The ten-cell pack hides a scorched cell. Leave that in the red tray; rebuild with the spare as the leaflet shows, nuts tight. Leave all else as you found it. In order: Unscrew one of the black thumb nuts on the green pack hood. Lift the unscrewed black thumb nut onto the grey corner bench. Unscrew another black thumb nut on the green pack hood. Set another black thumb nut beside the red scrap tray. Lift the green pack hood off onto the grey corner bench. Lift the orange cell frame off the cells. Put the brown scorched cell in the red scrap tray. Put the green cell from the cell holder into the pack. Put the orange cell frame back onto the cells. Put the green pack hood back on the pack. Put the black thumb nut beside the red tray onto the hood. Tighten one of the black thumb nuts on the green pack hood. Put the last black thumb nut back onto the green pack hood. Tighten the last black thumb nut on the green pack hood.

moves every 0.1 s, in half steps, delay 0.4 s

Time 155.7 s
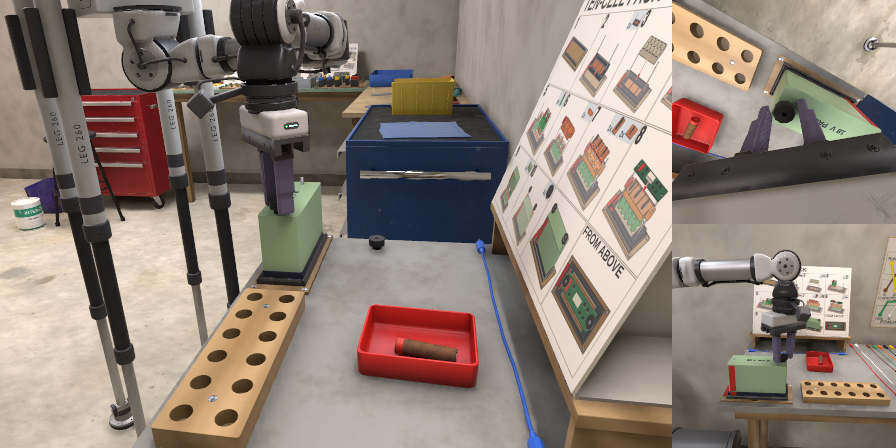C522 R480557399500600500440500580033e494506488

R500500500500390500500
R500500500500388500500
R500500500500388500500e498492499
R500500500500388500500
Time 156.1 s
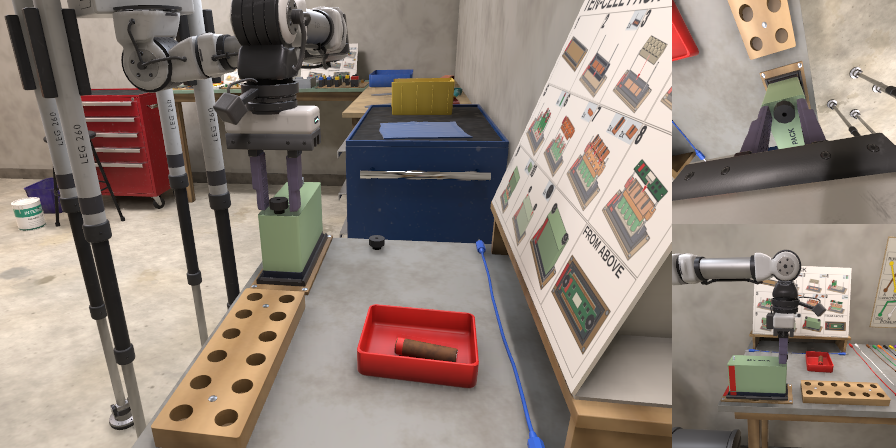C522 R480557399500600500400500509033e494504489

R500500500500388500500
R500498500500390500500
R500500500500390500500
R500500500500388500500
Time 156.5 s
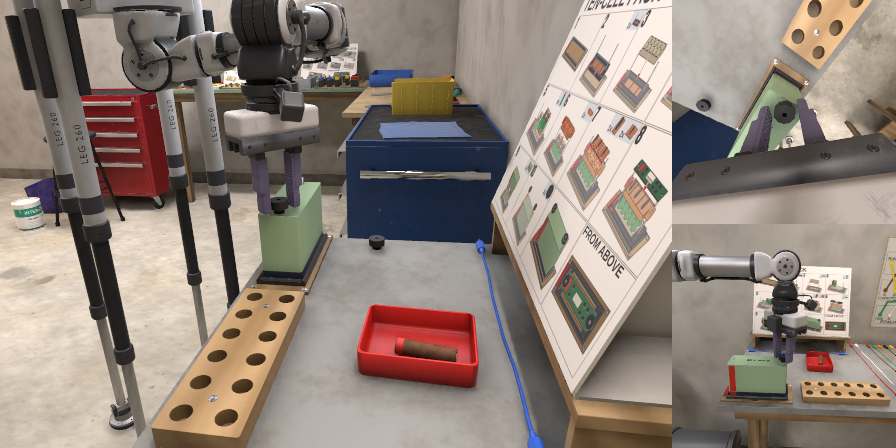C522 R480557399500600500427500432033e493501489

R500500500500414500500e499494502
R500500500500458500500
hold
hold
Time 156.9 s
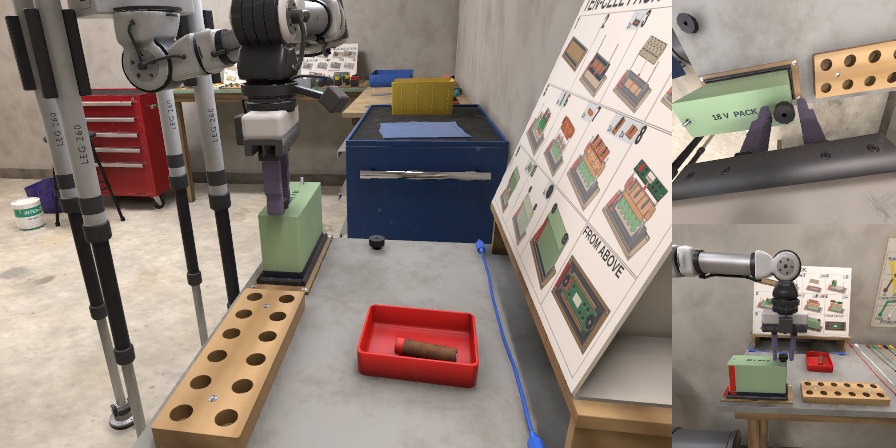C522 R480557399500600500501500400033e493498489

hold
hold
hold
R500502500
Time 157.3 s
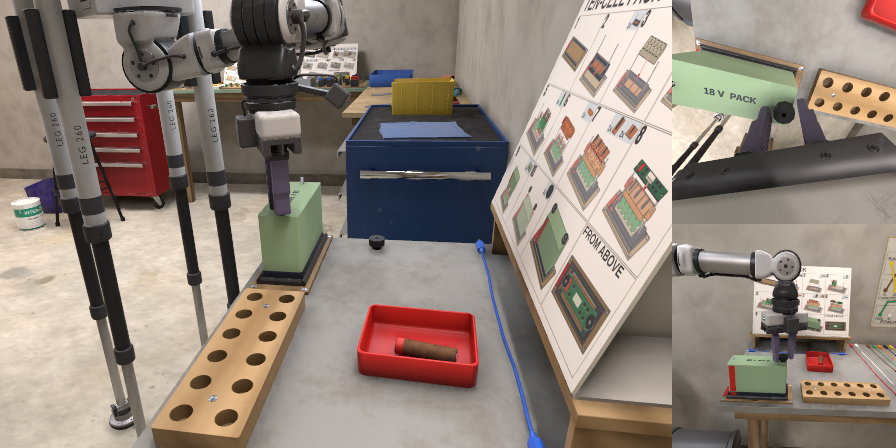C522 R480557399500600500530500405033e492497489

hold
hold
hold
R500500500500500500488
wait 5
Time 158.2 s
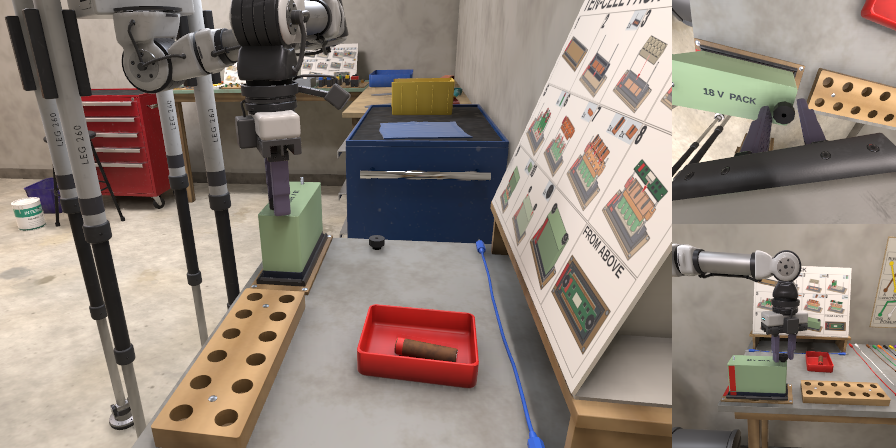C522 R480557399500600500530500405033e492497489

R500500500500524500500
R500500500500570500500
R500500500500600500500
R500500500500610500500
R500500500500612500500
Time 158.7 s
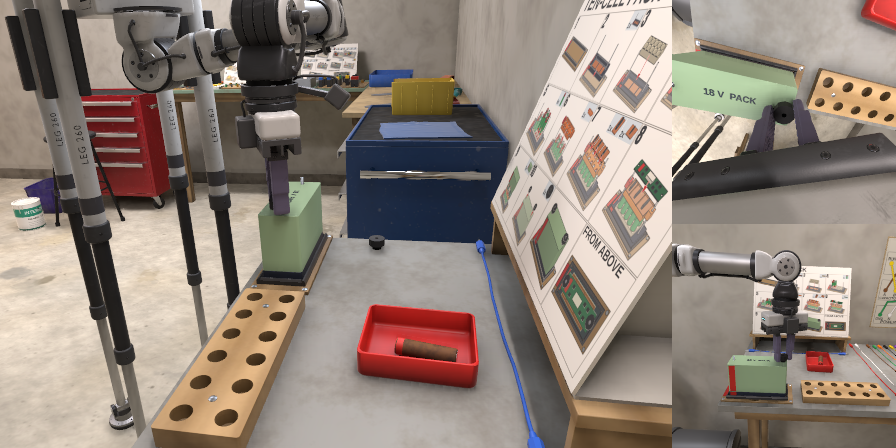C522 R480557399500600500530500405024e492497489

R500500500500612500500
R500500500500612500500
R500500500500612500500
R500500500500612500500
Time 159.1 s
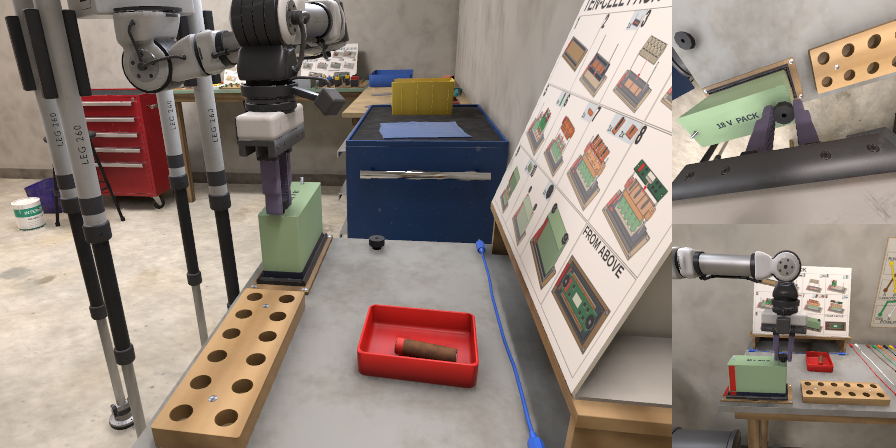C522 R480557399500600500466500406024e493500489

R502500501500612500500
R502500501500612500500e503520500
R502500501500610500500
R502500501501610498500
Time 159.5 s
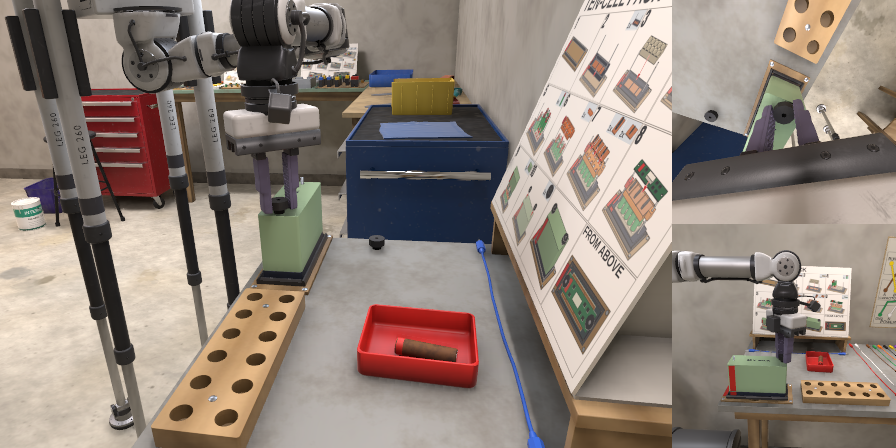C522 R480557399500600500407500463024e493502489

R502502501501612498500
R502502501500612500500
R502502501500612500500
R502502501500612500500
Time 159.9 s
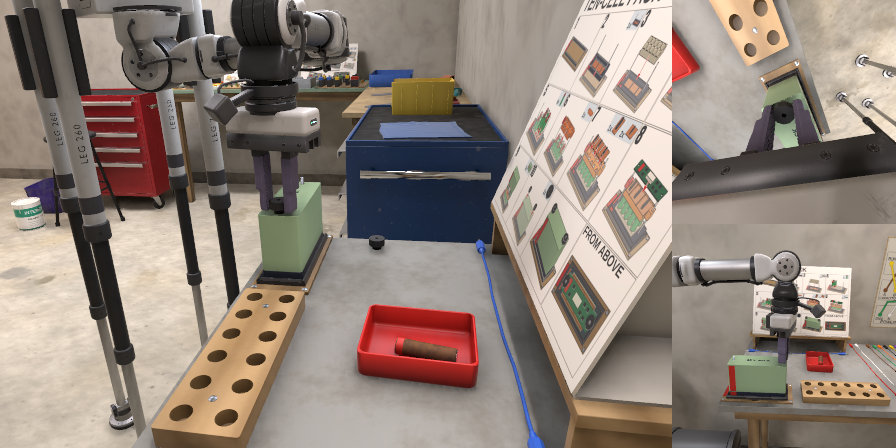C522 R480557399500600500410500544024e494506489

R502502501500612500500
R502502501500612500500
R502502501500610500500
R503502500501610498500
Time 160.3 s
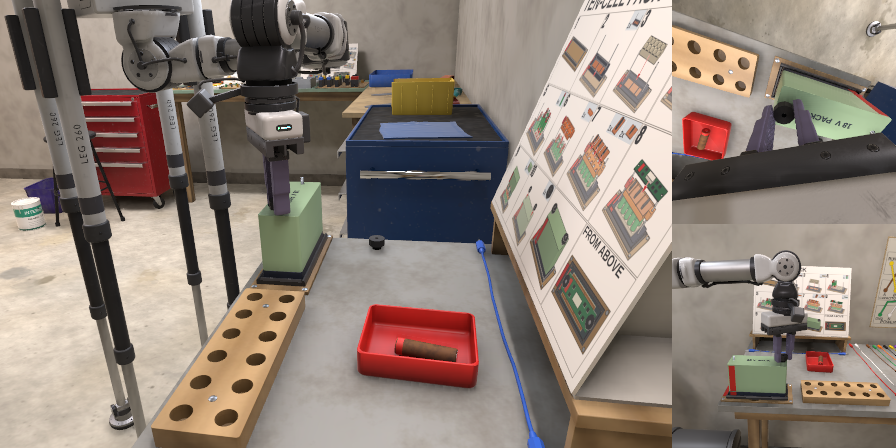C522 R479557399500600500473500596024e494507489

R503502500501612498500e500510497
R501502498500612500500
R500502500500612500500
R500502500500586500500
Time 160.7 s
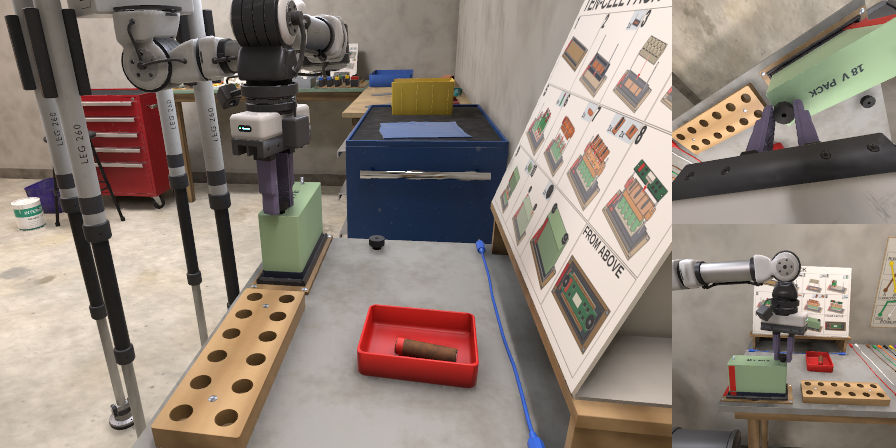C522 R479557399500600500553500585024e494508489

R500502500500542500500
hold
hold
R501502498500500500509
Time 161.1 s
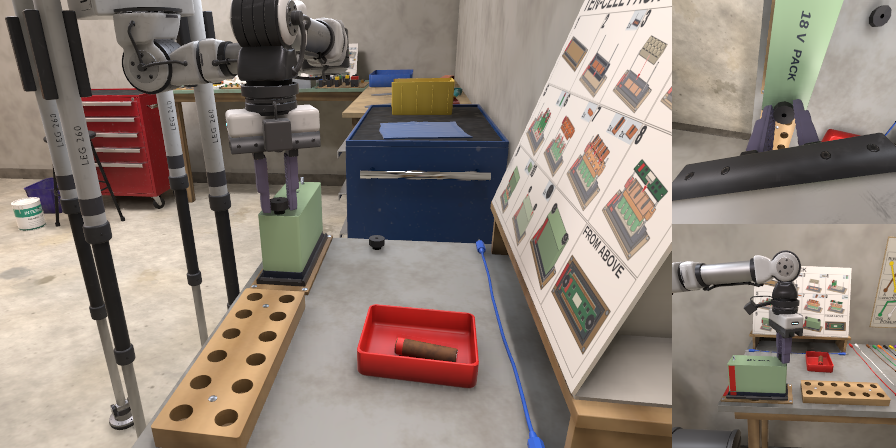C522 R480557399500600500599500517024e494510488

hold
hold
hold
R500500500
hold
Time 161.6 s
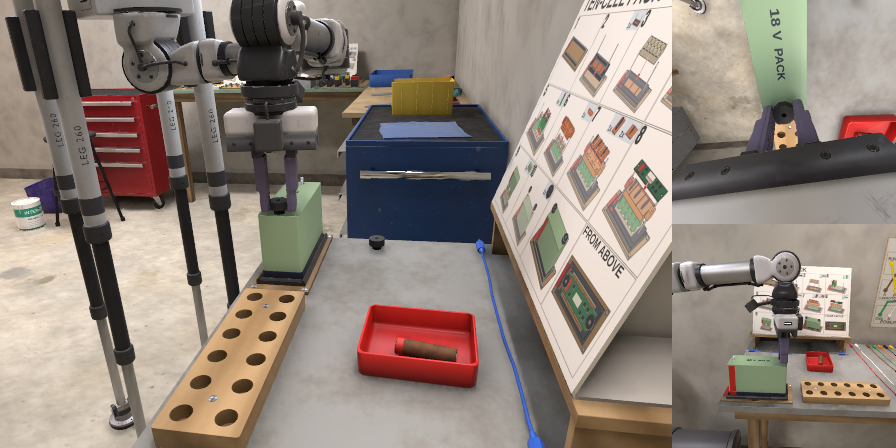C522 R480557399500600500600500498024e494510488

R500498500500492500500
R500500500500454500500
R500500500500412500500
R500500500500392500500
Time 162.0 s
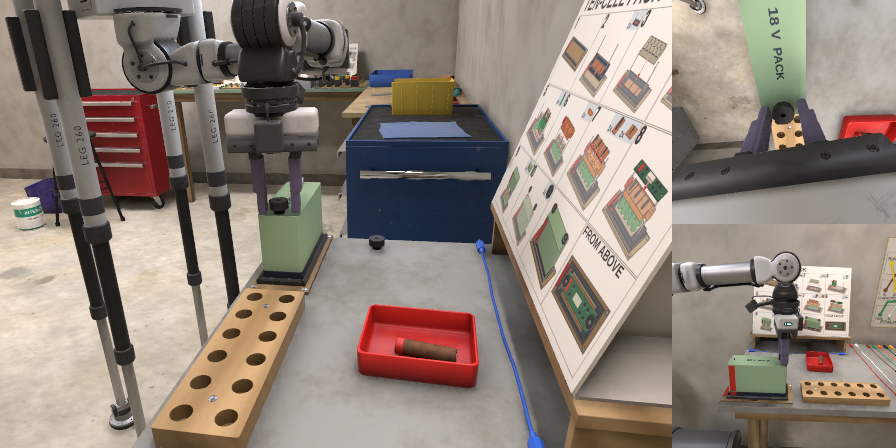C522 R480558399500600500600500498033e494510488

R500500500500388500500e500498500
R500500500500388500500
R500500500500390500500
R500500500500390500500
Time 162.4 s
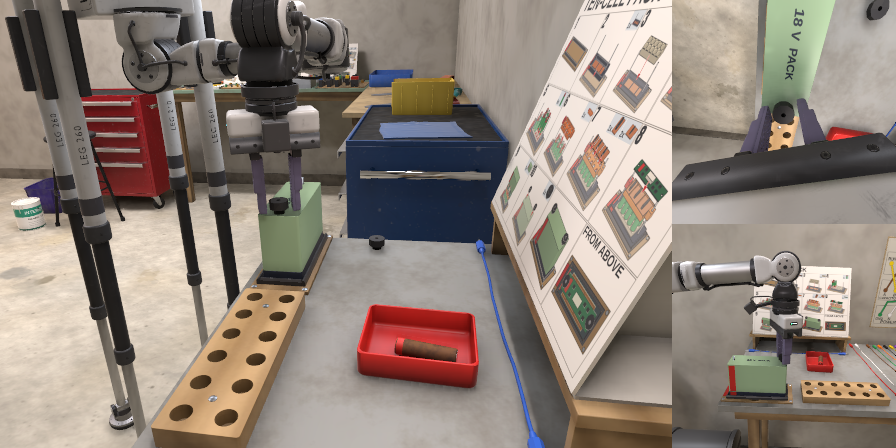C522 R480557399500600500595500532033e494509488

R500500500499388502500
R500500500497388500500
R500500500500388500500e500498500
R500500500500388500500
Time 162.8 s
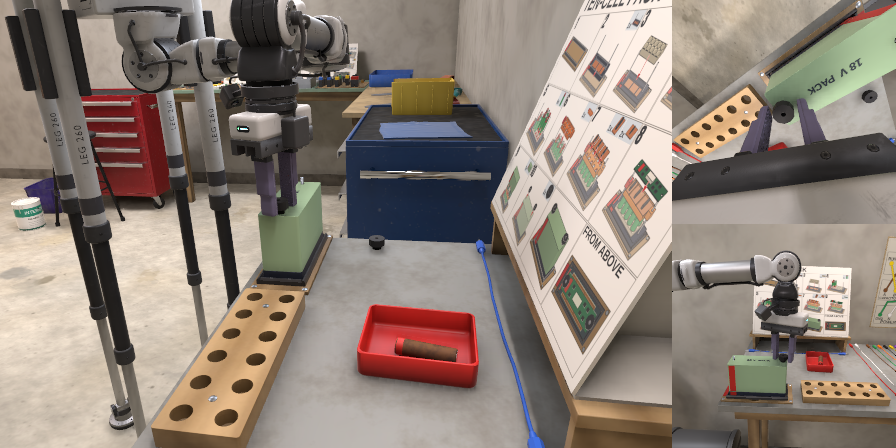C522 R480557399500600500540499592033e494508488

R500500500500388500500
R500500500500388500500
R500500500500390500500
R500500500500390500500
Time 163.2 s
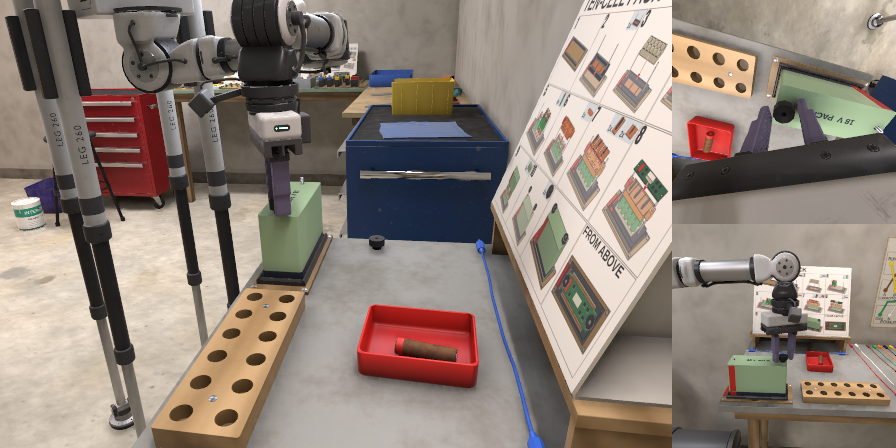C522 R480557399500600500459500591033e494506489

R500498500500388500500
R500498500500388500500e500496503
R500500500498388499500
R500502500498388499500
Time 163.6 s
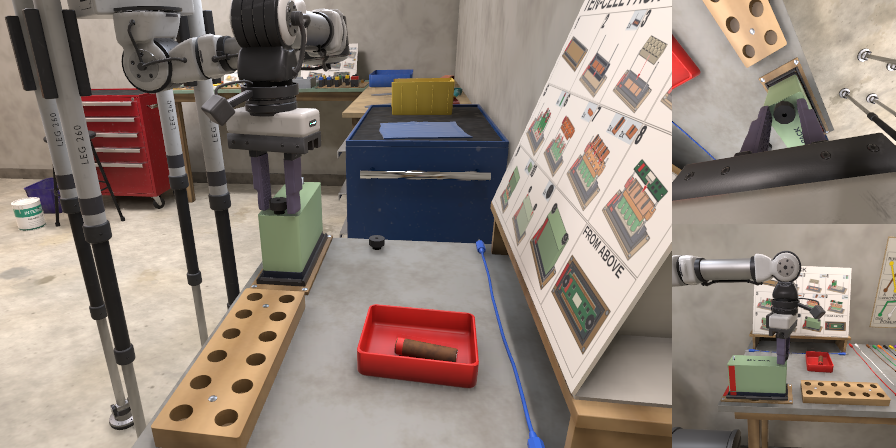C522 R480558399500600500405500530033e493504489

R500500500500390500500
R500498500499390502500
R500498500499388502500
R500500500500388500500
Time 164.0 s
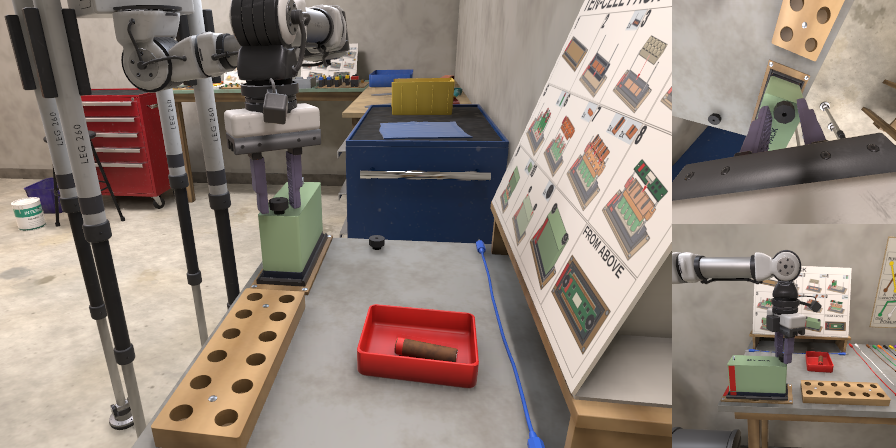C522 R480557399500600500414500449033e493503489

R500500500500396500500
R498500499500436500500
R500500500500478500500
R500500500500496500500
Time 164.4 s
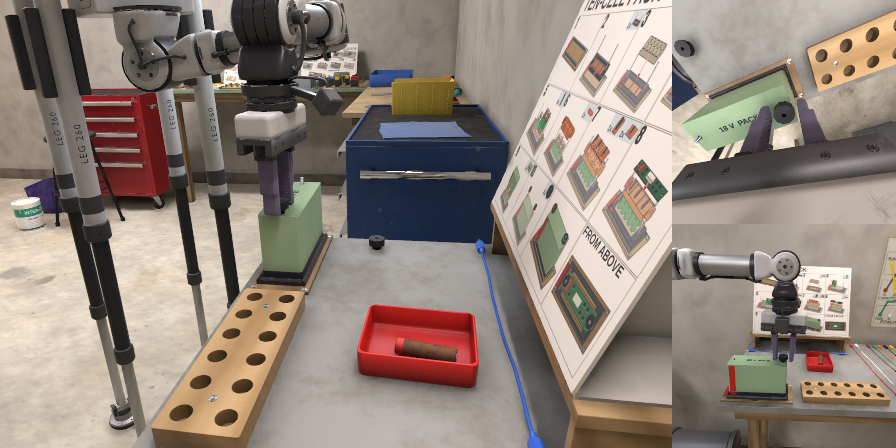C522 R480557399500600500480500402033e493499489

hold
hold
R500500500500502500477
hold
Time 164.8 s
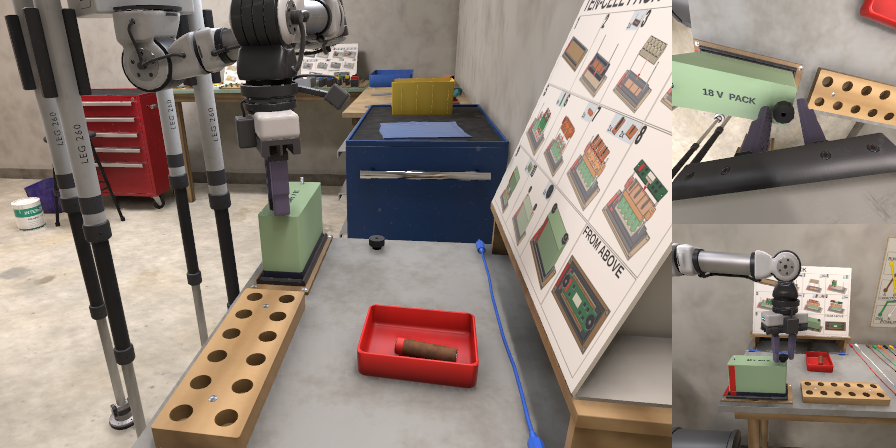C522 R480557399500600500529500404033e493497489

hold
hold
hold
hold
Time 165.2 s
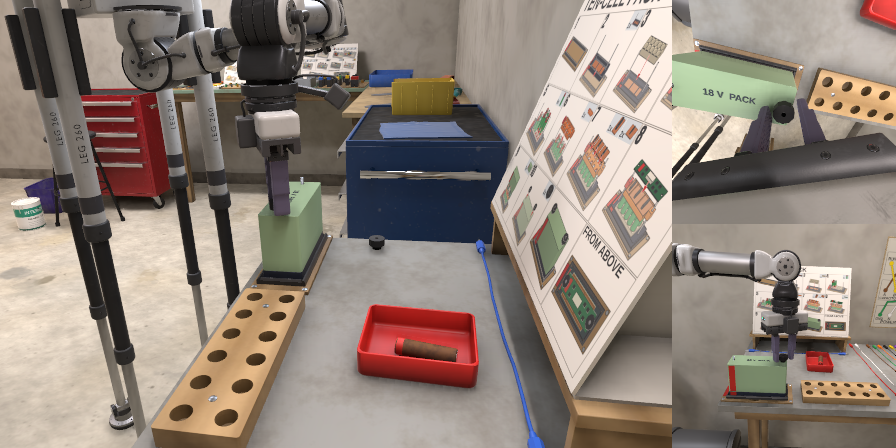C522 R480557399500600500529500404033e493497489

R500500500500506500500
R500500500500544500500
R500500500500586500500
R500500500500604500500e503518500
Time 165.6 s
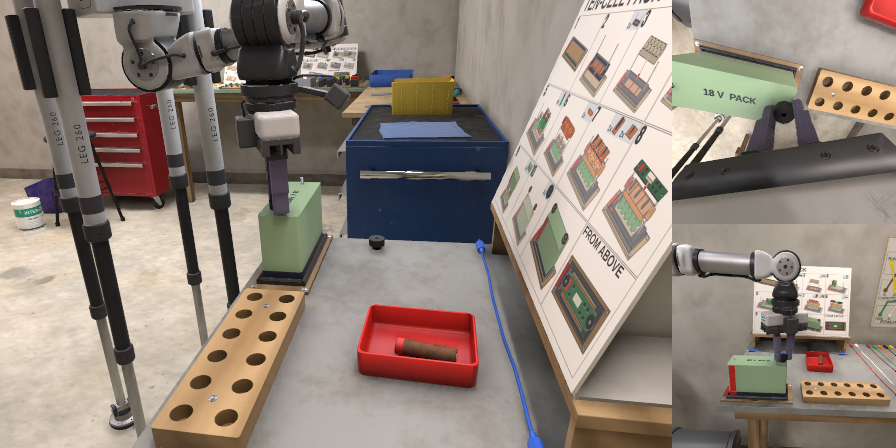C522 R480557399500600500529500404024e493497489

R500500500500608500500
R500502500501610498500
R500502500501608498500
R500502500500608500500
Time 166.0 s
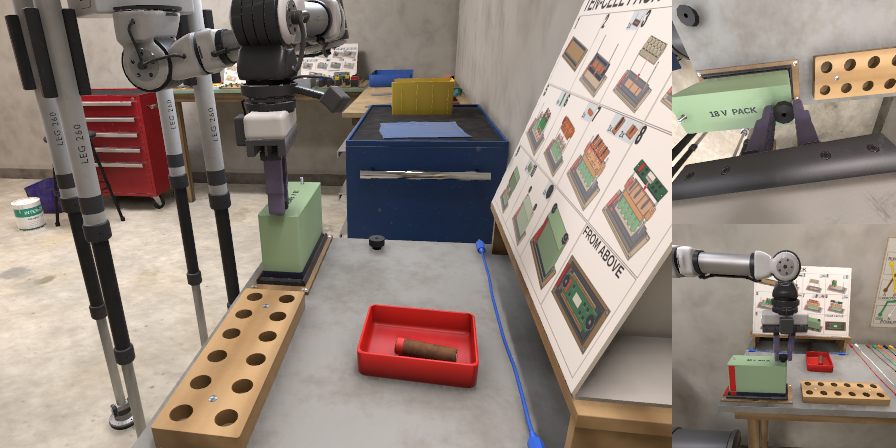C522 R480557399500600500487500401024e493498489

R502502501501608498500
R502502501501608498500e501514498
R502502501501608498500
R502502501501610498500
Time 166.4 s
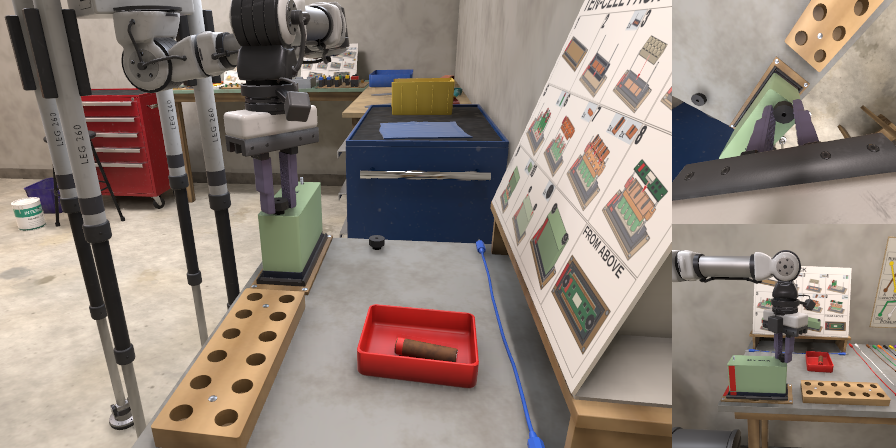C522 R480557399500600500419500441024e493502489

R502502501501610498500
R502502501501608498500
R502502501500604497500
R502502501498586499500
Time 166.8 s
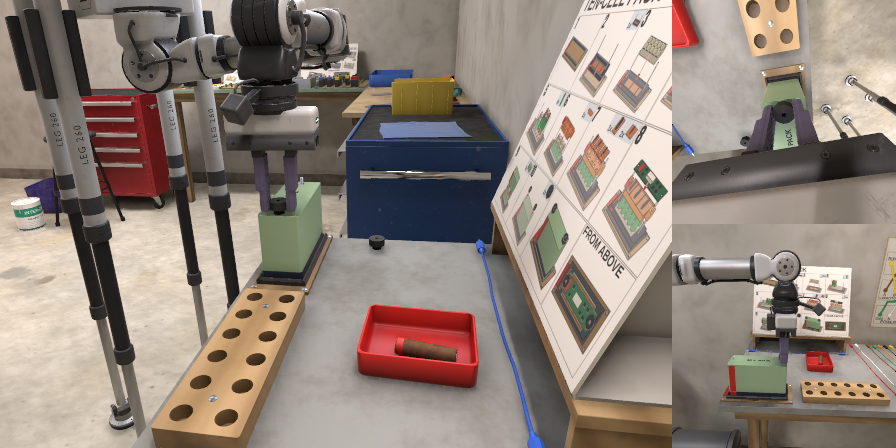C522 R479557399500600500402500519024e494504489

R502502501500564500500
R502502501501554498500
R502502501498554499500
R502502501498554499500
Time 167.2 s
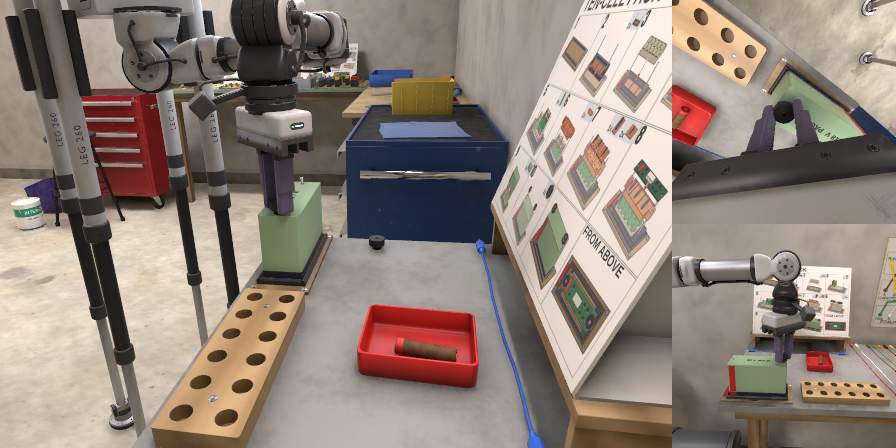C522 R479557399500600500444500583024e494506489

R500502500500554500500
R501502498500554500500
R501502498500552500500e501512498
R500502500498540499500
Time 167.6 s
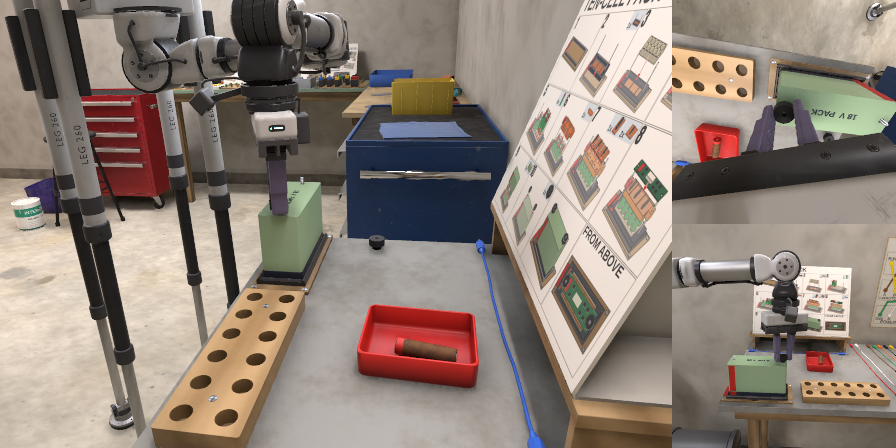C522 R479557399500600500483500598024e494507489

R500500500500500500500
hold
hold
hold
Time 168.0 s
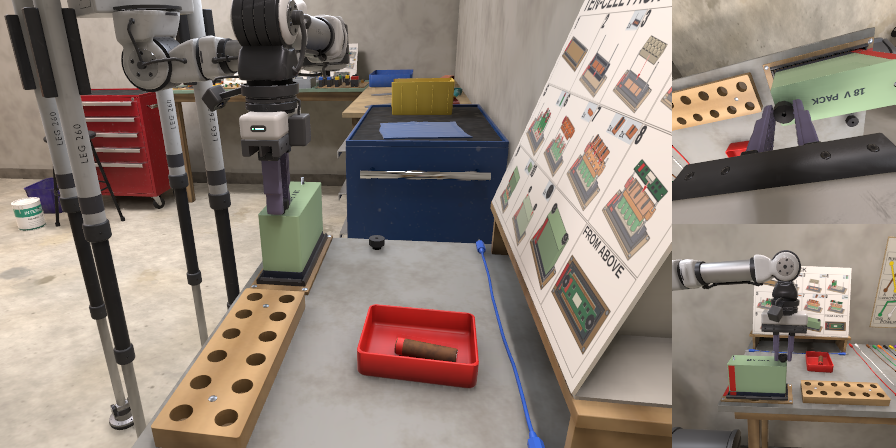C522 R480557399499600500520500598024e494508488

hold
R501500498500502500500
R501500498500524500500
R500500500500546500500
R500500500500538500500
hold
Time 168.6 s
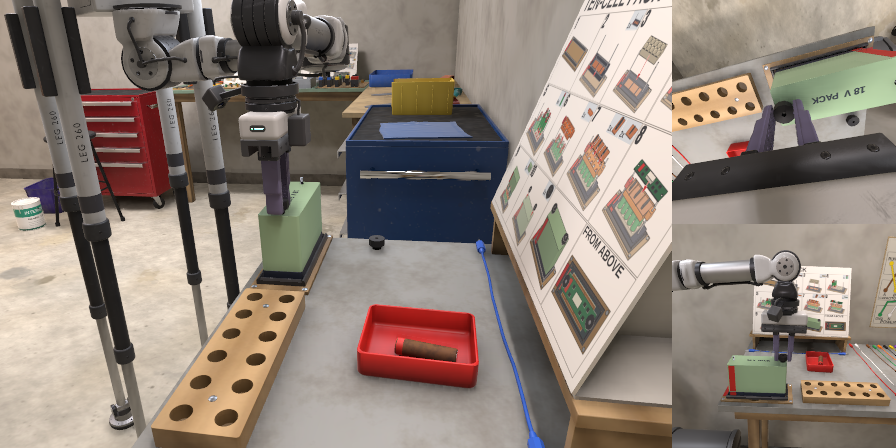C522 R479557399500600500517500598024e494508488

hold
hold
R501500498500502500512
hold
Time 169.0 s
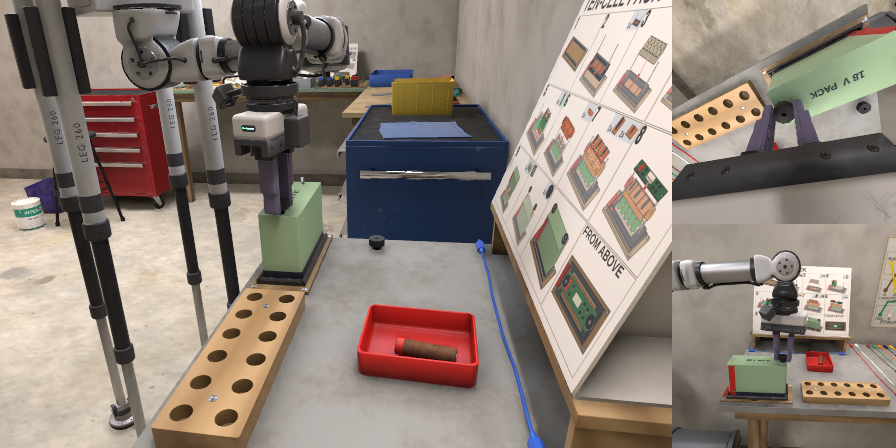C522 R479557399499600500538500593024e494508488

hold
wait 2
R500500500500502500500
R499492502
R499480502
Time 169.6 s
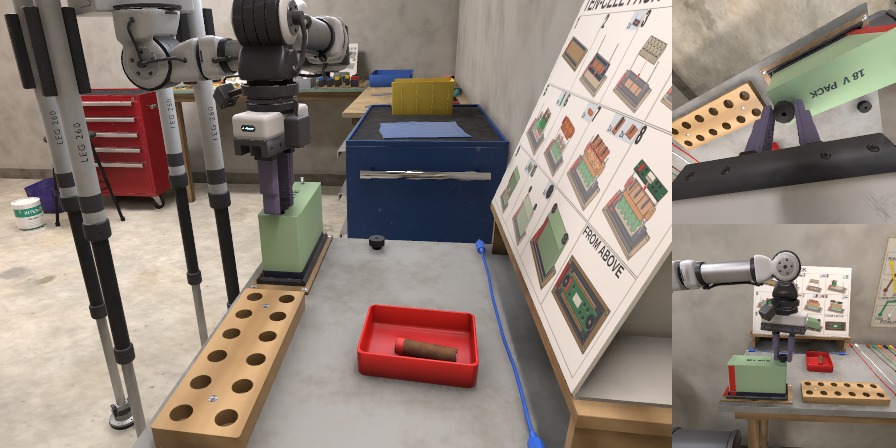C522 R480557399499600500538500592034e494508488

R500472500500498500500
R502470501500492500500
R509472507500478500500
R524472518500462500500
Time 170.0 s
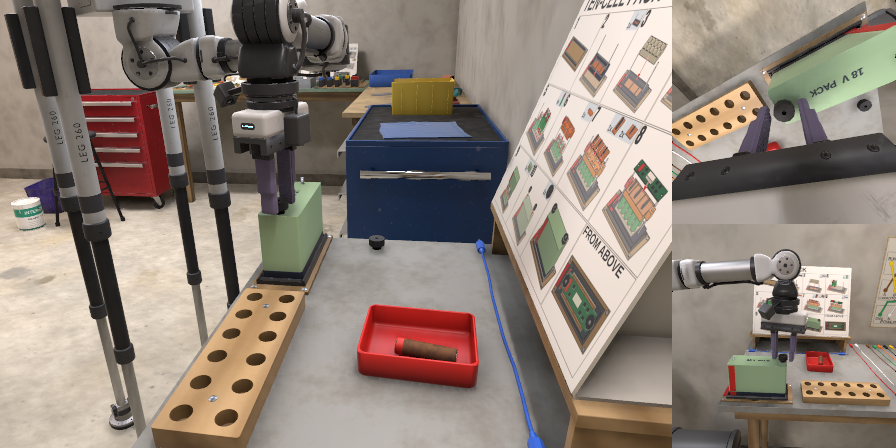C522 R480556399499600500539500592036e494508488

R538478532500442500500
R551490545500422500500
R559500548500408500500
R560506549500400500500
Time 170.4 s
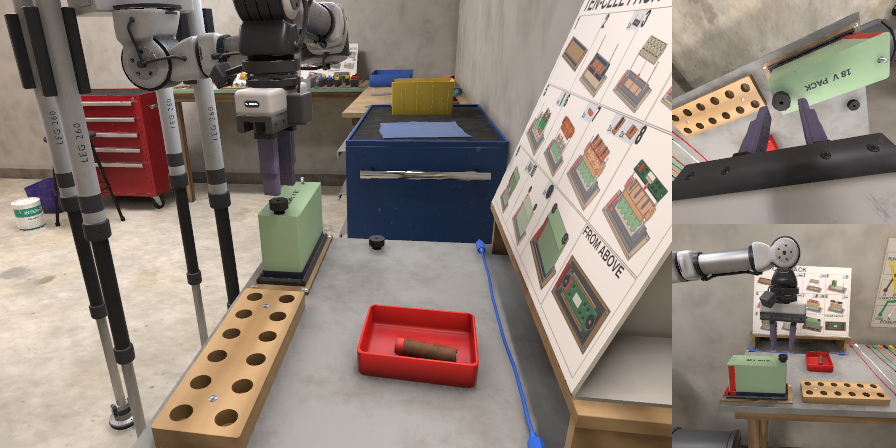C522 R481550400500600500528500596036e494505489

R559512548500398500500
R555518547500398500500
R551526545500396500500
R549534541500396500500
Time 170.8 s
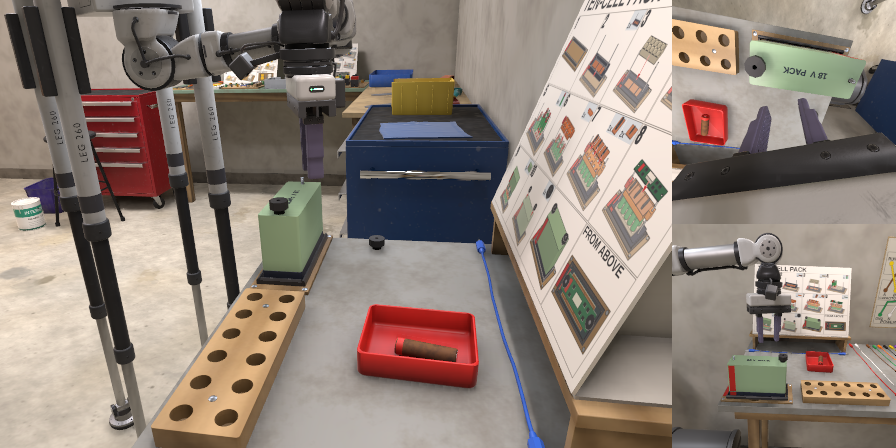C522 R492548410500600500468500595036e495502498

R546546538500396500500
R540556533500396500500e501526528
R532562527500402500500e501534521
R523566520500412500500e501528516
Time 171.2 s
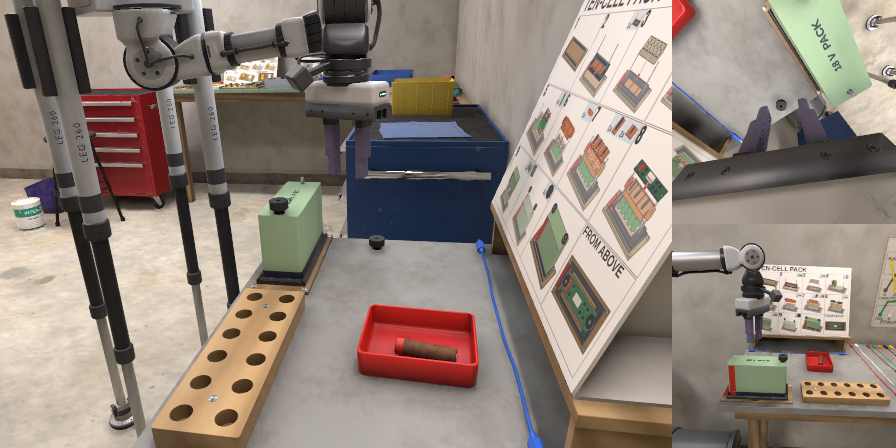C522 R504553420500600500411500545036e495502509

R514560511500428500500e500522510
R508550506500446500500e502524501
R503538502500462500500
R502524501500478500500
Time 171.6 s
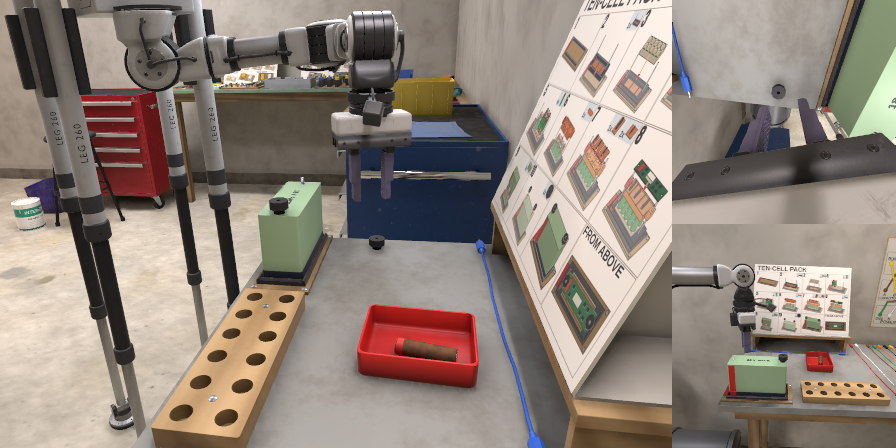C522 R512565426500600500404500472036e495507515

R499516502501488498500
R500506500501494498500
R500502500500498500500
hold
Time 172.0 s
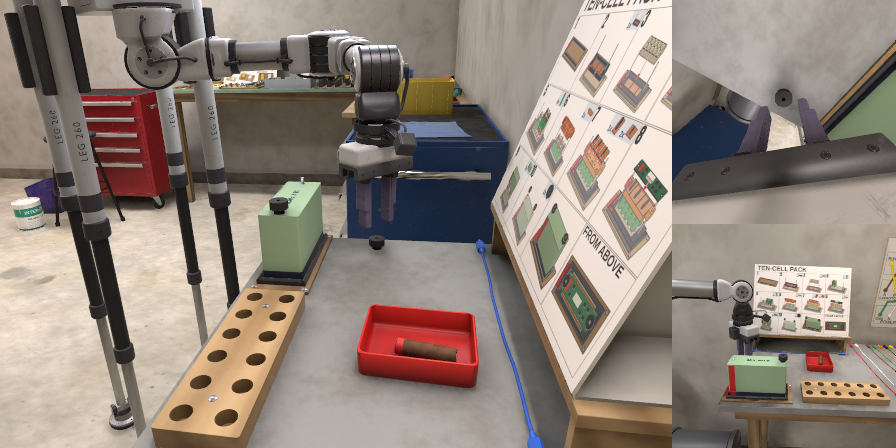C522 R514575427500600500421499439036e496512516

hold
R501514498
R501528496
R501532496
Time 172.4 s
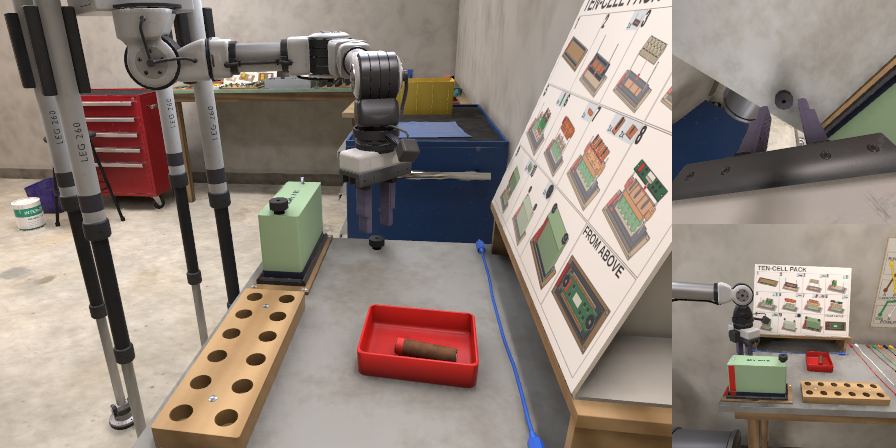C522 R514577428500600500424500435036e496513516

R500528500
R500520500
R500512500
hold
